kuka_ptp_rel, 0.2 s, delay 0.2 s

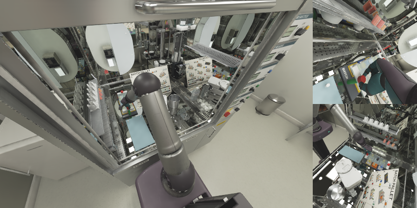R joints -5 46 1 88 41 11 -66, 675 88 112, 10 -14 -98, 86 50 2, 9, tips 15 30 124, 15 63 125, 7 45 63, -10 43 56, -22 42 51. Torso joints 748. Base. Camera 15 121 785, 63 -29 -72, -42 -91 0

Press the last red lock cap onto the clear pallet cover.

PTP_REL {A1 0.18, A2 0.06, A3 0.24, A4 0.09, A5 0.02, A6 -0.20, A7 -0.15}
GRIP(0.0)
SET_thumb({thumb_x -1.5, thumb_y -20.9, thumb_z 6.7})
SET_index({index_x -3.4, index_y 20.3, index_z 6.8})
